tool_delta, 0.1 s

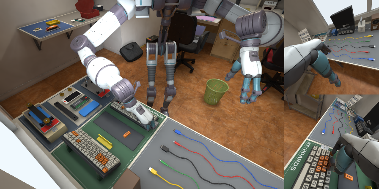R 11 691 473, 4 99 12, 72 6 -70, 6, tips 24 39 133, 27 76 134, 9 54 92. L 400 431 479, 0 100 0, -8 0 100, 119, tips 21 14 152, 30 -130 154, 6 -130 154. Base. Camera 722, -1 70 72, 100 1 0

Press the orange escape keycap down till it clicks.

R498501519501500500501t500500500i500502501m500500500 L500499501
